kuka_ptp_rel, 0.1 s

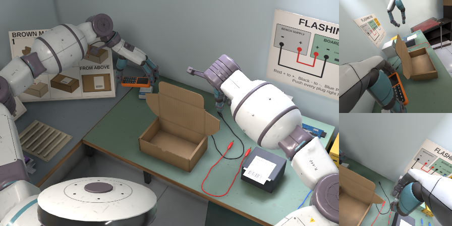R joints 143 29 -84 99 75 -83 69, 794 33 290, -1 10 -99, 100 6 -1, 20, tips 21 38 153, 30 78 154, 6 78 154. L joints -29 121 70 74 132 -72 -54, 823 422 201, -1 -2 -100, -44 90 -2, 107, tips 21 6 153, 30 -121 155, 6 -122 154. Torso joints 271. Base. Camera -203 -472 1306, 59 43 -69, 56 -83 -4

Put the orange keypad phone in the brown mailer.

R: PTP_REL {A1 -0.06, A2 0.01, A3 -0.02, A4 -0.11, A5 0.00, A6 0.07, A7 -0.10}
R: GRIP(19.6)
L: PTP_REL {A1 0.81, A2 -1.28, A3 0.13, A4 3.07, A5 0.30, A6 -1.05, A7 -0.65}
L: GRIP(91.8)
